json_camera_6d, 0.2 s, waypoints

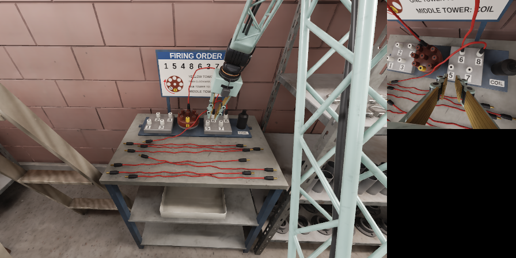R 106 -78 884, -19 63 76, 98 16 11, 25. Base. Head -12 37. Camera 612, 0 -80 -60
{"arm": {"position": [0.106, -0.078, 0.884], "rotation": [0.055, -0.761, 0.647, 0.981, 0.162, 0.106], "gripper": 0.025}, "base": [0.000, 0.000, 0.000], "head": [-0.211, 0.643]}

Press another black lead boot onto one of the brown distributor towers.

{"arm": {"position": [0.068, -0.069, 0.878], "rotation": [0.182, -0.675, 0.715, 0.962, 0.273, 0.013], "gripper": 0.025}, "base": [0.000, 0.000, 0.000], "head": [-0.212, 0.643]}
